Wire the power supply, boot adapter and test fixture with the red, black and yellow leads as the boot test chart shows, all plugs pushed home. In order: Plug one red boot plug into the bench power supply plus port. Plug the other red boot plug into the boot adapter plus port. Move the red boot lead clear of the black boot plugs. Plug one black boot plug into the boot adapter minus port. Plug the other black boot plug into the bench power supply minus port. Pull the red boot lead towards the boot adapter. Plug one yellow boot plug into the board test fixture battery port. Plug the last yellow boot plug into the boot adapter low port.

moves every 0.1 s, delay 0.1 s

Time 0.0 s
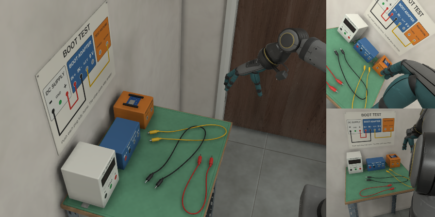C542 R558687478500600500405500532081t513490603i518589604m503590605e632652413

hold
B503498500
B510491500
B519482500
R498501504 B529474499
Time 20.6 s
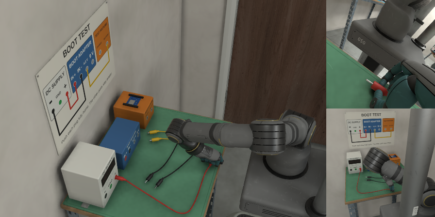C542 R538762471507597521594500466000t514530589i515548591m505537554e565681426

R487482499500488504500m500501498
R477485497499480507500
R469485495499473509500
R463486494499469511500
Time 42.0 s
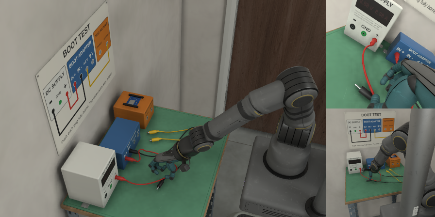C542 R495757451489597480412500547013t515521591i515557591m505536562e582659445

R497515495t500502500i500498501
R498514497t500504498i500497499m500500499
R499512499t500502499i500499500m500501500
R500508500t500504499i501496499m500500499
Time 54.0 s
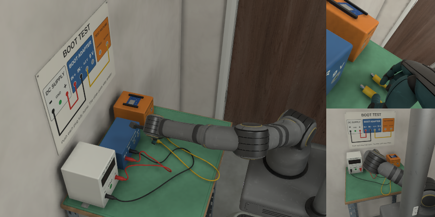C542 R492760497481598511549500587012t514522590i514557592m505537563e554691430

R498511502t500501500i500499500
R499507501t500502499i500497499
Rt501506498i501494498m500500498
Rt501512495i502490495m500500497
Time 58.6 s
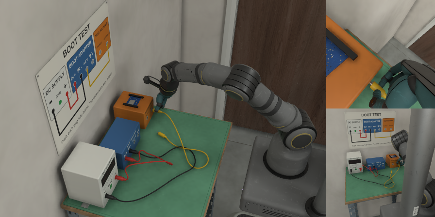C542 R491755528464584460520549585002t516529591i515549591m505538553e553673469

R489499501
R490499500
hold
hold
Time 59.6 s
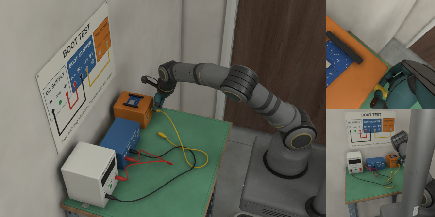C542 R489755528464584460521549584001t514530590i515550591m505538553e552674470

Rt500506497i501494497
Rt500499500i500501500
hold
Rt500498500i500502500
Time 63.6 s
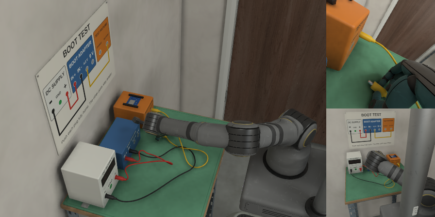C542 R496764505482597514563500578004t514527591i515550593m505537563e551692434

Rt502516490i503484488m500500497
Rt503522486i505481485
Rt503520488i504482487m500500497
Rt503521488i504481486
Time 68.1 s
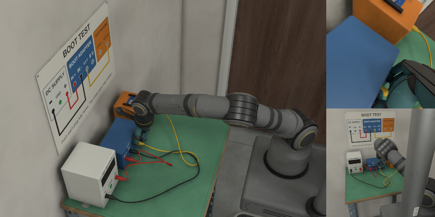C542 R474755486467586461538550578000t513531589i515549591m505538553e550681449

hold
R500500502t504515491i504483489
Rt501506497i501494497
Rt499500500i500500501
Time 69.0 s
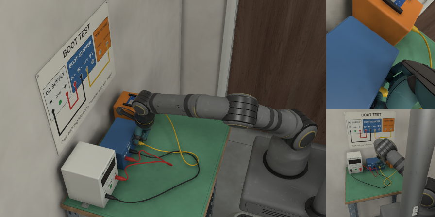C542 R475755486467586461537550579005t513527589i515551592m505538553e550681448

Rt501497501i500503500m500500505
Rt501499500m500500505
R501498501t500499500i500501500m500500505
R507493502
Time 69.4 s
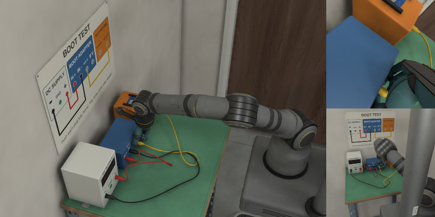C542 R475755486467586461537550579011t514523590i515556591m505537558e550681448

R513486503
R519478503m500500501
R522471501
R525462498m500500501
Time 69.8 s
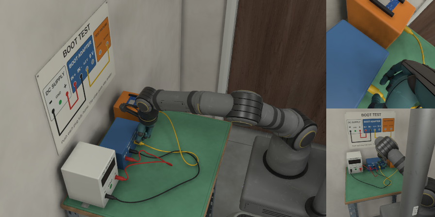C542 R478751487467586461537550579012t514522590i515557591m505537562e553677448

R529457494t500497500i500503500
R534461490t499491501i499509500
R538470488t499491501
R536481489t499494500
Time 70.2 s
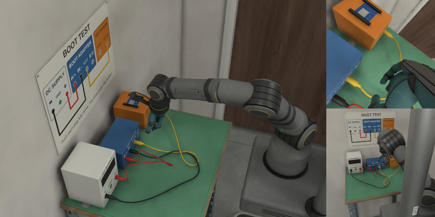C542 R490736484467586461537550579020t514517591i514562591m505537562e569664447

R529489492e531484502
R517495495
hold
R502500500
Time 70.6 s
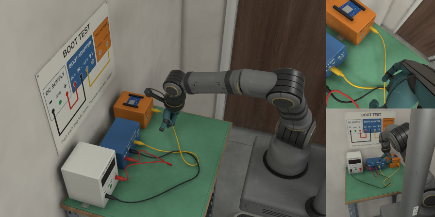C542 R499732481467586461537550579026t513513591i514566591m505537562e578660447

hold
R500500501
hold
hold
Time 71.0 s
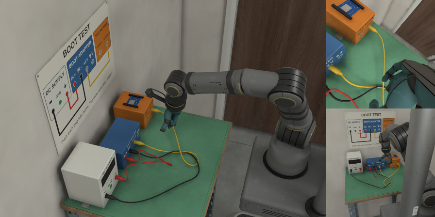C542 R500732481467586461537550579026t513513591i514566591m505537562e578660447

hold
hold
hold
hold
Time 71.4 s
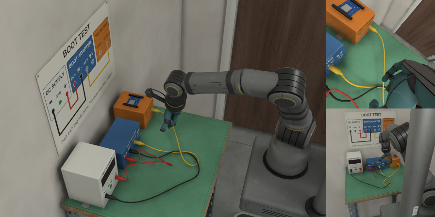C542 R499732481467586461537550579026t513513591i514566591m505537562e578660447

done
